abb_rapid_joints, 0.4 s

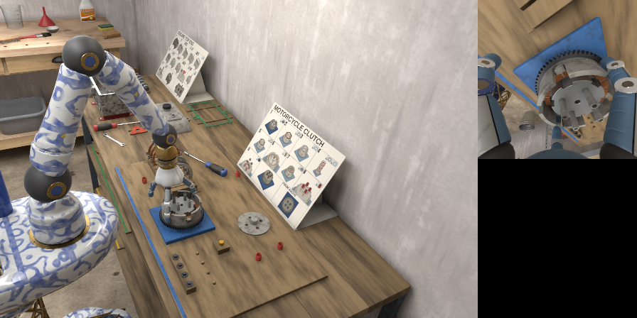R joints -9 19 -10 132 -6 28 71, 400 -25 69, 3 -10 -99, 40 -91 10, 142, tips 0 -94 139, 69 38 145, -69 38 146. Torso joints 534. Base. Camera -36 -923 919, 51 66 -56, 82 -57 7
MoveAbsJ [-8.8,18.7,-9.7,132.0,-5.6,28.0,70.9], vmax, fine, tool0;
g_MoveTo 142.1;
Set_thumb [0.0,-94.0,139.2];
Set_index [69.3,38.2,145.4];
Set_middle [-69.4,38.3,145.7];
Set_torso [534.1];
Set_base [0.0,0.0,0.0];

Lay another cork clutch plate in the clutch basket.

MoveAbsJ [-8.8,19.2,-9.7,132.1,-5.5,27.2,70.9], vmax, fine, tool0;
Set_thumb [0.0,-96.5,137.1];
Set_index [71.7,39.7,145.1];
Set_middle [-72.0,39.5,145.7];
Set_base [-0.1,0.0,0.0];
